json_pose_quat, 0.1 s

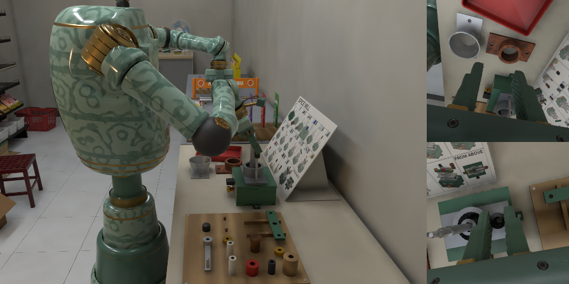R 429 -61 1016, 51 0 -86, 0 -100 0, 16. L 332 325 1081, 0 -27 -96, 100 2 0, 36. Base. Camera 242 -1132 1431, 4 94 -34, 100 -4 0
{"right": {"position": [0.429, -0.061, 1.016], "rotation": [0.002, 0.965, -0.001, 0.262], "gripper": 0.016}, "left": {"position": [0.332, 0.325, 1.081], "rotation": [0.098, 0.695, 0.706, -0.098], "gripper": 0.036}, "base": [0.000, 0.000, 0.000]}

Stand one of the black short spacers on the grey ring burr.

{"right": {"position": [0.429, -0.062, 0.988], "rotation": [0.003, 0.965, -0.001, 0.262], "gripper": 0.000}, "left": {"position": [0.332, 0.324, 1.081]}}
